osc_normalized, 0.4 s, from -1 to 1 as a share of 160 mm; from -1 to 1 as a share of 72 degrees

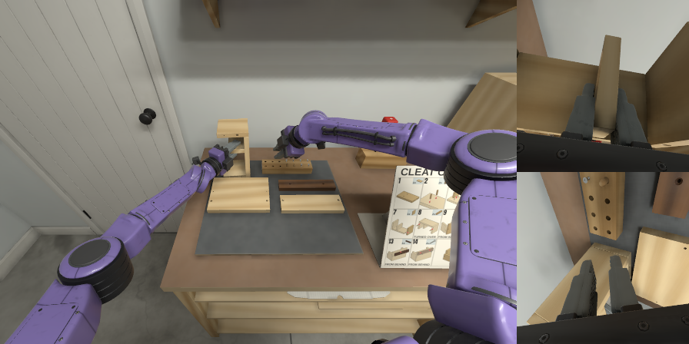R 684 -251 153, 56 24 -79, -83 12 -55, 19. L 768 -112 149, 68 -74 0, 0 0 100, 22. Base. Head -15 43. Camera 130 -23 611, 71 -19 -68, -27 -96 0

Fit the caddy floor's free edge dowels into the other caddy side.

[0.044, -0.060, -0.054, -0.156, -0.031, 0.124, 0.60, -0.209, 0.309, 0.453, -0.243, -0.070, -0.054, 1.00, 0.000, 0.000, -0.001, 0.000, 0.000]
